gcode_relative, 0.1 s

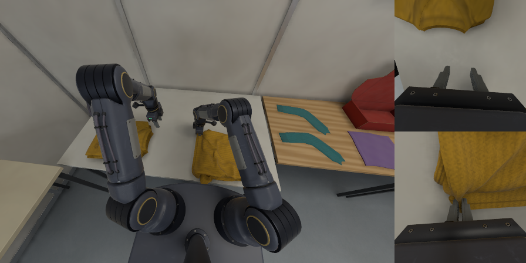R 546 40 16, 0 0 -100, -100 1 0, 6. L 511 291 159, 0 0 -100, 100 -1 0, 45. Base. Head 6 56. Camera 44 8 795, 55 5 -83, 10 -100 0

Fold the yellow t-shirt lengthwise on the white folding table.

T1 G91 G1 X-0.4 Y-0.6 Z1.8 A-0.1 B0.0 C0.5 S5.0
